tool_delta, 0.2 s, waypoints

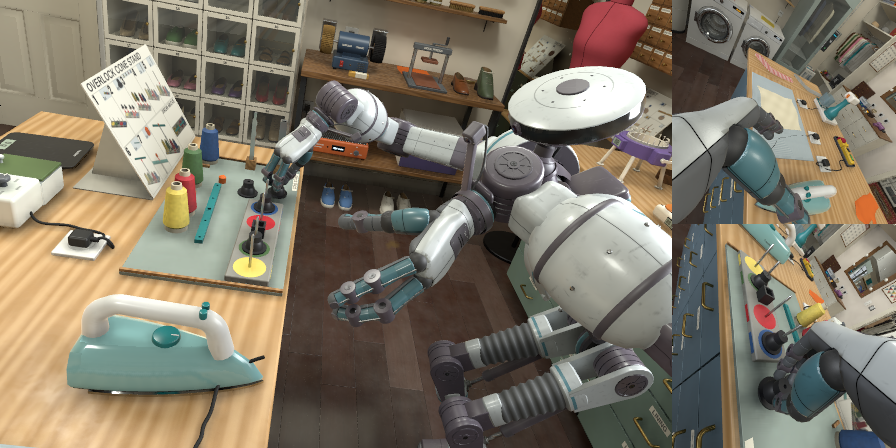R -46 584 1152, -26 95 14, -62 -5 -78, 19, tips 20 37 153, 34 75 155, 9 76 154. L 79 360 518, -89 43 13, 3 -22 97, 119, tips 21 14 152, 30 -130 154, 6 -130 154. Base. Camera 1523, 9 51 85, 98 -18 0

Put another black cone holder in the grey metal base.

R488502462500500500486t503516496i498490497m499494498 L500499501 B500500500
